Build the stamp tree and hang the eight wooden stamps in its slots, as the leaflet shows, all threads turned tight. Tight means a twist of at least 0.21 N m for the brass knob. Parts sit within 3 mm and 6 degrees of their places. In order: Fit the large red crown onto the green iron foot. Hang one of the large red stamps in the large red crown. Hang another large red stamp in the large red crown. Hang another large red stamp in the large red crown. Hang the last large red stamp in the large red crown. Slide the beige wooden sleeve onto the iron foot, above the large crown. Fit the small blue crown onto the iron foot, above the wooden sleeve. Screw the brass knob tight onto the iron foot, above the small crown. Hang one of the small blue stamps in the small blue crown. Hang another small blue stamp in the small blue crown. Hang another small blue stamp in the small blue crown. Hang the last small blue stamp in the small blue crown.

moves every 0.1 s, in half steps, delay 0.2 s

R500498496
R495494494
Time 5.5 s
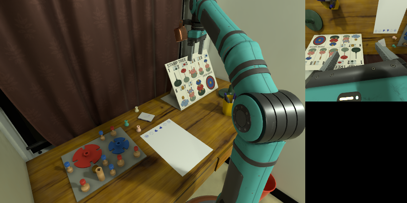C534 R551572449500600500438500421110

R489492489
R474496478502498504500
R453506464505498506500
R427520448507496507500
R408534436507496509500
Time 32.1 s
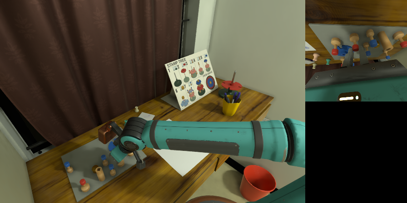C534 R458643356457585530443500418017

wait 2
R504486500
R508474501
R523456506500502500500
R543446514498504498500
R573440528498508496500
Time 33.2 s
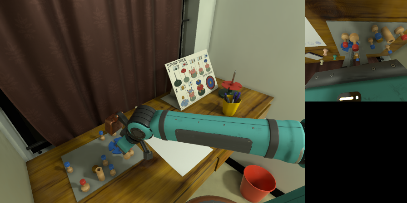C534 R467633359459586530441500420017

R630456567497514494500
R625460569498514496500
R621464572500514496500
R613466574500514496500
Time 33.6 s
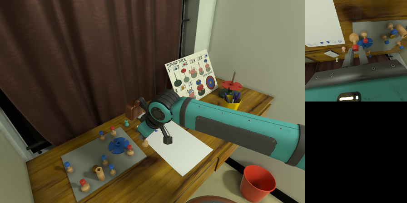C534 R487626369463588531435499424017

R609468577500514496500
R605470579500512496500
R606470583500512496500
R606472589500512498500
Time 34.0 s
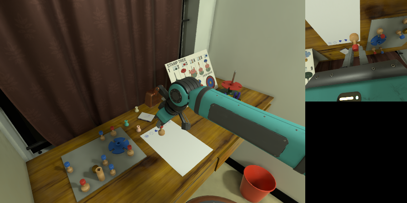C534 R505620380466589532430499429017

R607472595500512498500
R609474601500512498500
R608476607502514498500
R608476609502514498500
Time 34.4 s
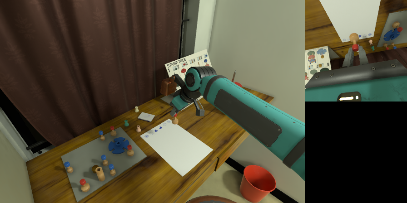C534 R521616393469589533426499433017

R608476611502512498500
R608476613502512498500
R606478615502512500500
R604482615502512500500
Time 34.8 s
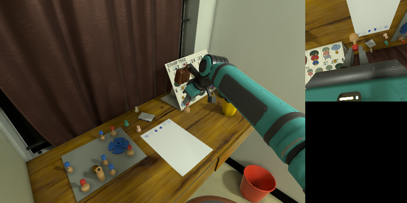C534 R538612409471589536421499438017

R602482616502512500500
R602484616502510500500
R602486616502510500500
R602486616502510500500
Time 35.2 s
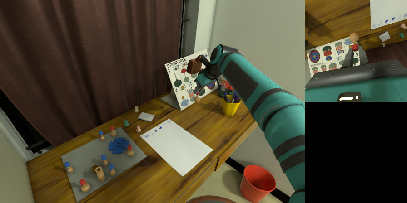C534 R556608429474589538417500444017

R602488616502510500500
R600488616502508500500
R600490616504508500500
R598492614504508500500
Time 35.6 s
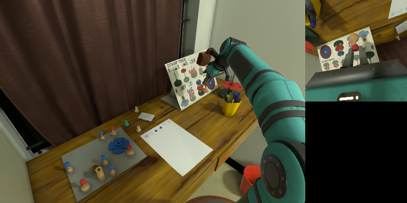C534 R569607445475588540415500447017

R598494614
R598496614504506502500
R600498614
R600502612504504502500
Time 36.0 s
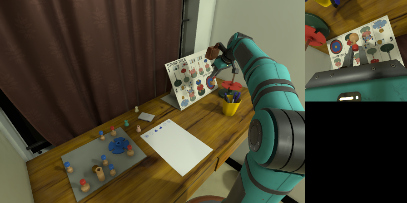C534 R587605466477588542413500451017

R602506610
R602512608502500500500
R603518603502496500500
R605526599504492502500
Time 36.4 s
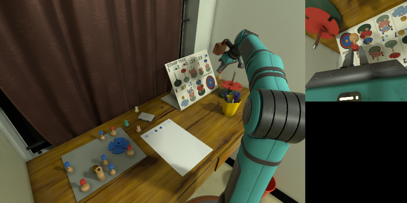C534 R601606481476587543412500453017

R608536591504486502500
R609548581504480502500
R608560569502472502500
R605570553502464500500
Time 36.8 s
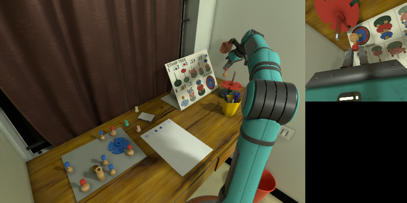C534 R620611499474586543415500448017

R593576534502460500500
R575576513502462500500
R552568493502466502500
R530556479500472502500
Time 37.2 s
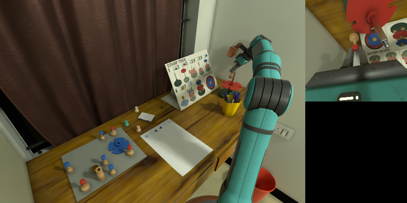C534 R635622508466586538426500433017

R510540471500480500500
R498526472
hold
R495504488
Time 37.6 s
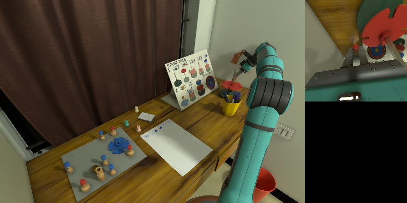C534 R640631506460585533436500423017

hold
hold
hold
hold
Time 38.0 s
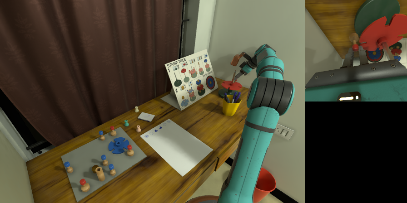C534 R640633504460586532437500422017

hold
hold
R500496496
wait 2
R495496492
R491496487
R486496479
R484496475
R484496475500500502500
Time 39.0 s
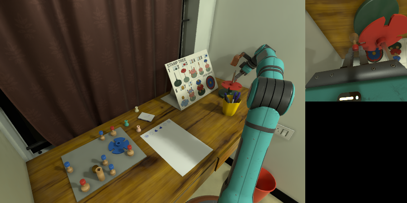C534 R639633503460586532437500422017

R482498475
R486502479
R488502483
hold
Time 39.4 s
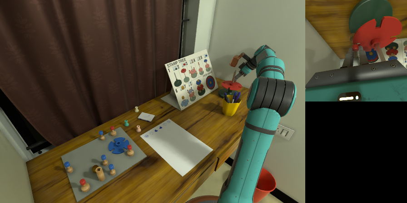C534 R636633500459585533437500422017

R497502494
hold
hold
hold
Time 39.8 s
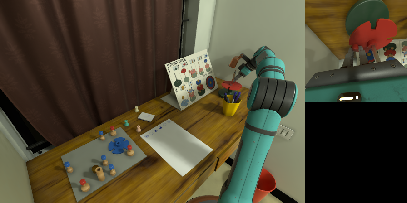C534 R635633498459585532437500422017

hold
R500496498500500500515
hold
hold
hold
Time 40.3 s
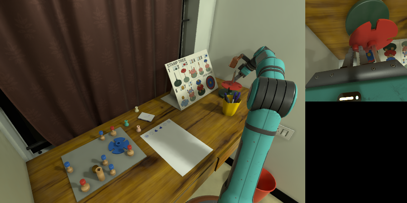C534 R635633498459585532437499422032

R502490496
R505478492
R510460481500498500500
R515444463500496498500
R515436436500494498500
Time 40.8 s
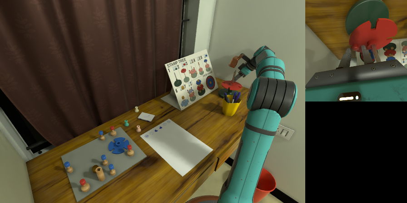C534 R635633498459585532437499422032

R510436411500490498500
R502442385500486498500
R492452366498484498500
R477462357498484498500
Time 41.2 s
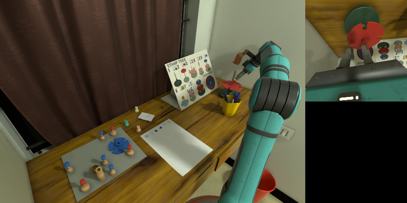C534 R637623488459586531440500420032

R465470352498484498500
R449476354498486498500
R435480359498486498500
R422484364498488498500
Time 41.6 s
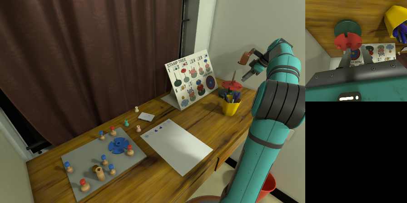C534 R634618469457586527447500416032

R412486371498490498500
R405488376498492500500
R397490383500492500500
R390492387
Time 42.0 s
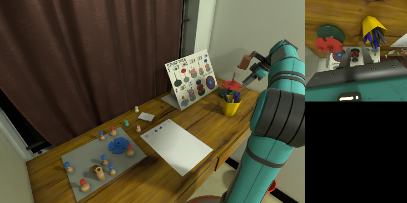C534 R623615448457587524452500412032

R386494394500494500500
R382494396
R381496400
R377498402498498500500
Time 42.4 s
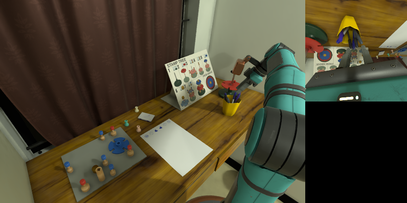C534 R606614431456587522455500411032

R377500404500498500500
R375502407
R376502409500498502500
R374502409
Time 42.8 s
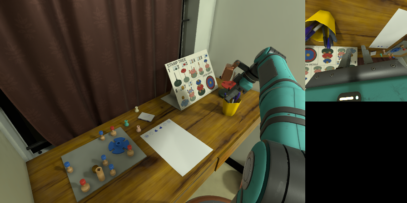C534 R586614416456587521456500410032

R372504413500498502500
R372504413
R372506415
R374506419
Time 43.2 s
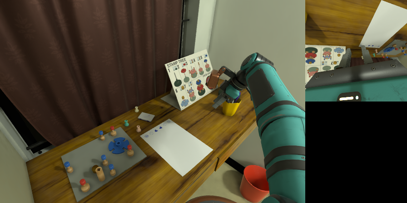C534 R566615402456587521457500410032

R379506422
R385506428
R392506433500498504500
R398506439
